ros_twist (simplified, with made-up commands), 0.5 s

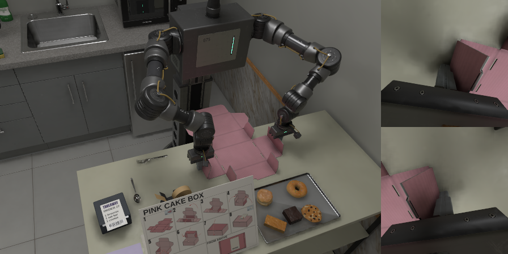R 477 -222 14, 0 0 -100, -1 -100 0, 0. L 481 206 14, 0 0 -100, 0 -100 0, 0. Base. Camera 1263 -662 1194, -63 31 -71, 39 92 5

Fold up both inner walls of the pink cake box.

right_twist: {linear: {x: 0.001, y: 0.006, z: 0.036}, angular: {x: 0.00, y: 0.00, z: 0.00}}
right_gripper: {position: 0.000}
left_twist: {linear: {x: -0.001, y: -0.007, z: 0.037}, angular: {x: 0.00, y: 0.00, z: 0.00}}
left_gripper: {position: 0.005}
cmd_vel: {linear: {x: 0.000, y: 0.000}, angular: {z: 0.000}}
